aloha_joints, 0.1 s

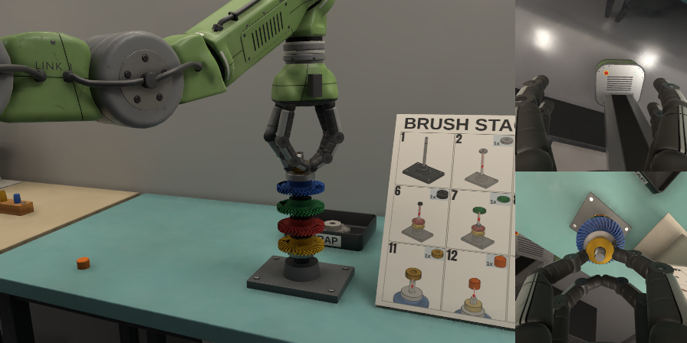R joints 40 26 47 45 106 163 136, 485 -542 203, 0 0 -100, 35 -94 0, 24, tips 17 -21 146, 18 20 146, -18 6 140, -18 -5 140. L joints -4 -60 93 85 106 164 -160, 344 177 166, 0 0 -100, 0 -100 0, 126, tips 18 74 147, 18 -74 147, -18 -74 147, -18 74 147. Torso joints 744. Base. Camera -232 -551 360, 97 11 -23, 11 -99 -4
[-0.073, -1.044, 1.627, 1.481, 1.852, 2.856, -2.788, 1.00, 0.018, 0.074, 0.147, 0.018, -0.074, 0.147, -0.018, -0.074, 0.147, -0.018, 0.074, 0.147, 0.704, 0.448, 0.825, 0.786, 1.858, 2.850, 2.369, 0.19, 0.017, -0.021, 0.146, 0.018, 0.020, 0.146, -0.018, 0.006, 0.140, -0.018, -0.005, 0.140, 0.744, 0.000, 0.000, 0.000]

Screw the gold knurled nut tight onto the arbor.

[-0.073, -1.035, 1.628, 1.469, 1.852, 2.856, -2.788, 1.00, 0.018, 0.074, 0.147, 0.018, -0.074, 0.147, -0.018, -0.074, 0.147, -0.018, 0.074, 0.147, 0.697, 0.456, 0.812, 0.789, 1.837, 2.879, 2.517, 0.16, 0.018, -0.021, 0.146, 0.018, 0.022, 0.146, -0.018, 0.007, 0.140, -0.018, -0.006, 0.140, 0.744, 0.000, 0.000, 0.000]
